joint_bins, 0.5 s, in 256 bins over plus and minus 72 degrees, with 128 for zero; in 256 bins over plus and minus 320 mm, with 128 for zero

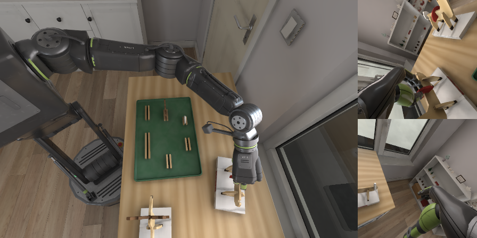R joints 88 28 -63 91 -124 95 -127, 578 -115 320, 0 0 -100, 100 0 0, 96, tips 15 -12 123, 21 106 124, 4 106 125, -13 107 122, -28 104 102. L joints 74 57 -68 59 99 -55 -63, 630 442 163, 28 22 -94, -63 78 -1, 1, tips 15 -38 124, 24 -55 125, 6 -55 125, -10 -43 56, -22 -42 51. Torso joints 452. Base. Camera 560 214 720, -35 33 -88, 65 76 3

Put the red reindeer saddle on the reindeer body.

128 128 128 128 128 128 128 255 128 128 128 128 128 128 128 128 128 128 128 128 128 128 128 126 128 128 128 128 129 127 0 128 128 128 128 128 128 128 128 128 128 128 128 128 128 128 128 128 128 128
